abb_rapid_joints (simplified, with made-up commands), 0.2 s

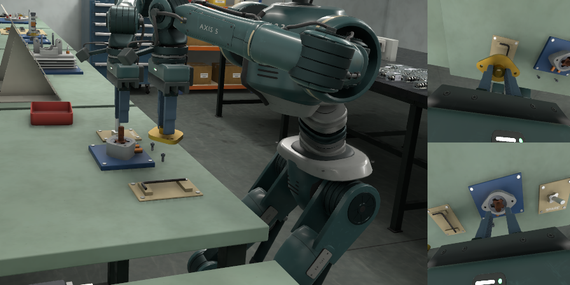R joints 106 15 -102 90 -74 83 -107, 452 -10 102, 0 0 -100, 0 -100 0, 28. L joints 100 51 -87 111 100 -98 60, 419 213 138, 0 1 -100, -1 -100 -1, 25. Torso joints 339. Base. Camera 735 1183 417, -38 -88 -29, -92 38 7
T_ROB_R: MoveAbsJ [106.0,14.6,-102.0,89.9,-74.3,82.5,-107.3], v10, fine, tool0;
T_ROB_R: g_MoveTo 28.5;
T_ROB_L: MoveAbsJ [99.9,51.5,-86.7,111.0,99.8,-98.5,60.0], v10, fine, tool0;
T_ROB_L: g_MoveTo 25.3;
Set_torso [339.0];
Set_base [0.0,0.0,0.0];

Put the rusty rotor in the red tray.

T_ROB_R: MoveAbsJ [105.3,14.6,-102.4,90.0,-75.1,81.7,-107.1], v40, fine, tool0;
T_ROB_L: MoveAbsJ [99.9,51.4,-86.7,110.9,99.8,-98.5,60.1], v10, fine, tool0;
T_ROB_L: g_MoveTo 0.0;
Set_base [-0.1,-0.1,0.0];
